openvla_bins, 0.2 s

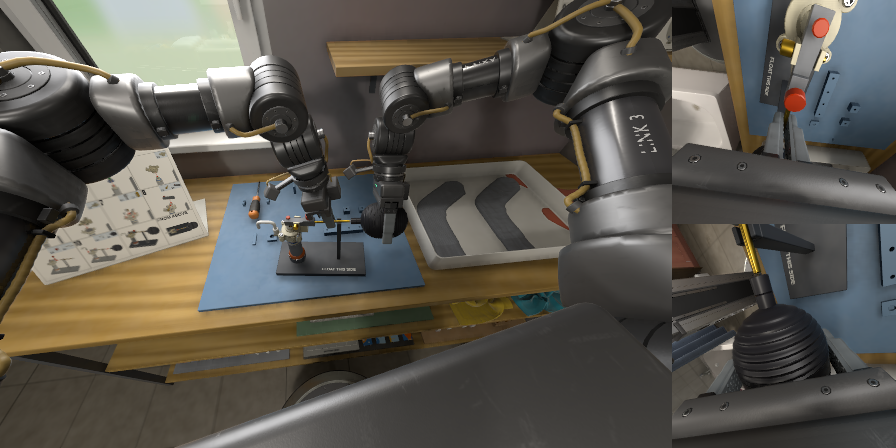R 113 13 535, 0 92 39, 2 -39 92, 88. L -13 -6 527, 25 63 74, 0 -76 65, 5. Base. Head -16 50. Camera 1400, 0 -65 -76

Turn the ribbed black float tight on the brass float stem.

128 128 128 128 127 127 238 128 128 128 127 128 128 45 128 128 128 128 128
